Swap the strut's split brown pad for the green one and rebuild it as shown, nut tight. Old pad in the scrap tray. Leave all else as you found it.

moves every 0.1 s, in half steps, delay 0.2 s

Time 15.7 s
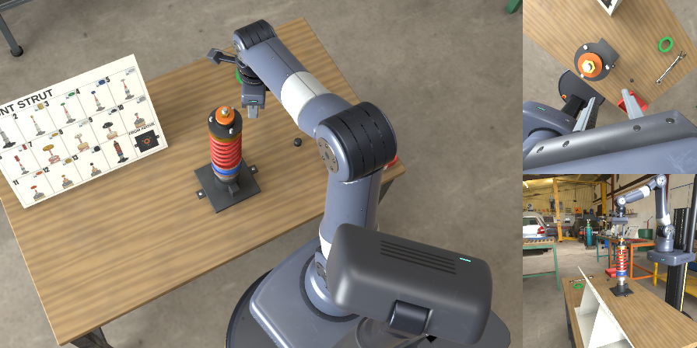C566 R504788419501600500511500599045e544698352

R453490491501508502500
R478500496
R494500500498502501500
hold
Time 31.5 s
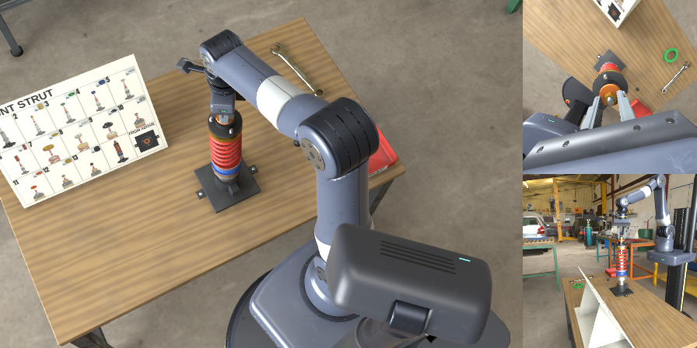C566 R495796417500600500516500599028e539700356

hold
R500498500500500500472
hold
R502500499
hold
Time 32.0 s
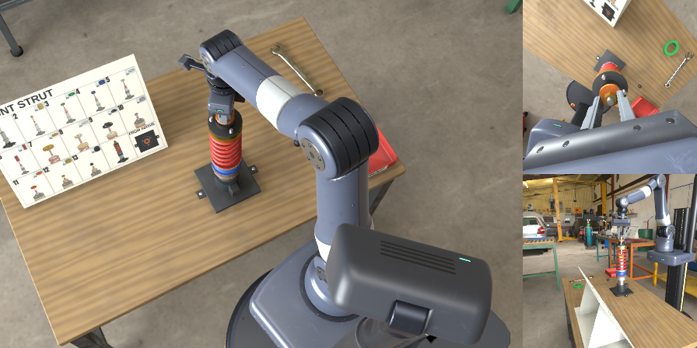C566 R495796417500600500517500599024e539700356

R503500497500492500500
R503500497500450500500
R503500497500408500500
R503500497500388500500
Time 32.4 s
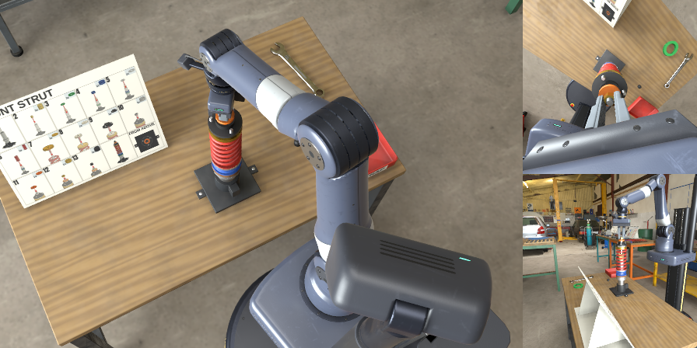C566 R495796418500600501510499600018e539700356

R503500497499382498500
R503500497499382498500
R503500495499384498500
R503500495499380498500
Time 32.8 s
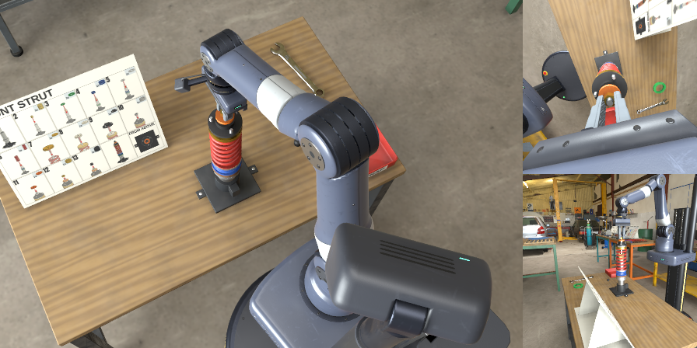C566 R495796418500600500427499568018e539700356

R503500495499384498500
R503500495499384498500
R503500495499384498500
R503500495499384498500
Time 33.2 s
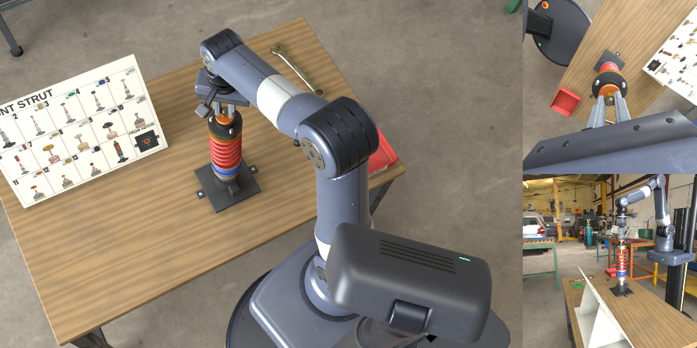C566 R495796418500600500400500497018e539700356

R503500495499384498500
R503500495499384498500
R503500497499384498500
R503500497499382498500
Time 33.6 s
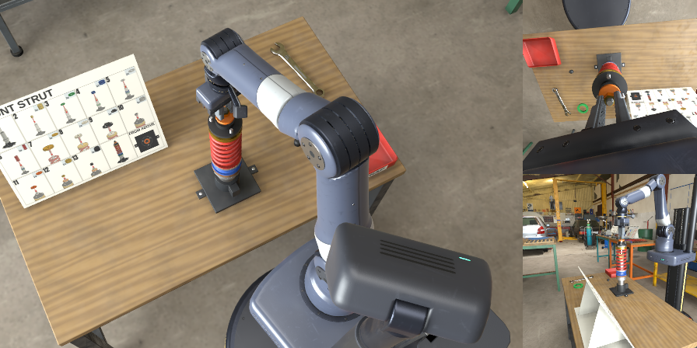C566 R495796418499600500438499422018e539700356

R503500497501384498500
R503500497501382498500
R503500497501384498500
R503500497501382498500
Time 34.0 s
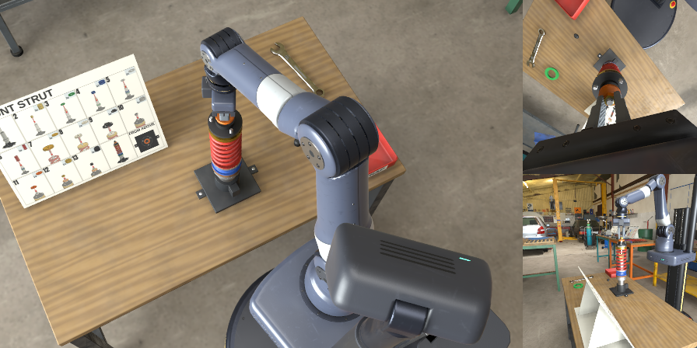C566 R495796418500600499530500405018e539700356

R503500497501382498500
R503500497501382498500
R503500497502382499500
R503500497502384499500
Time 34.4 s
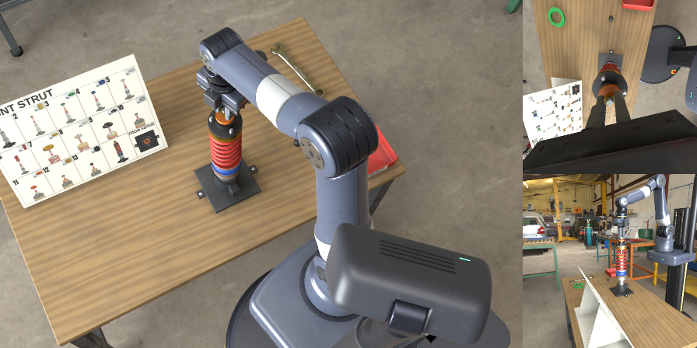C566 R495796418500600500588500453018e539700356

R503500497501392498510
R503500497500432500500
R501500498500472500500
hold
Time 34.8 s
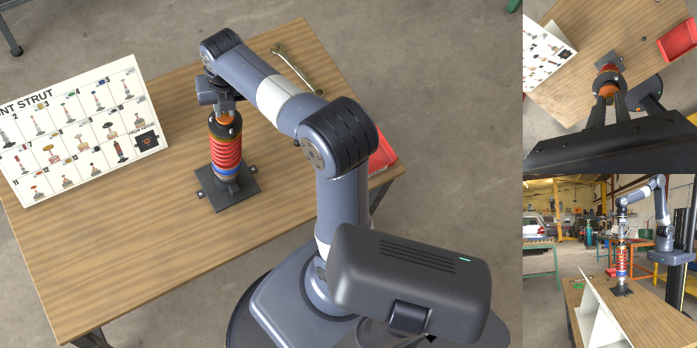C566 R495796417500600500595500530025e539700356

hold
hold
R502498499500548500500
R502498499500598500500
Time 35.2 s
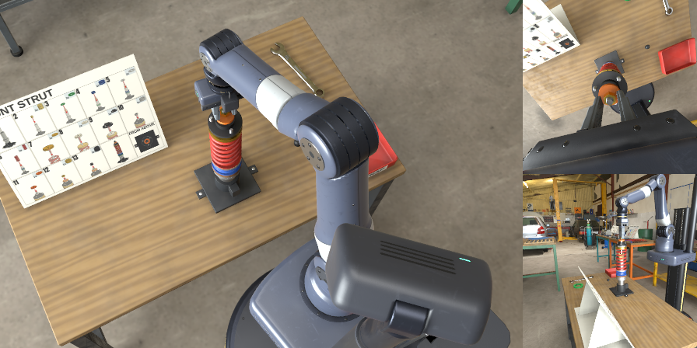C566 R495796417500600500594500535028e539700356

R502500499501616502500
R502500499501616502500
R502498499500618500500
R502498499500616500500
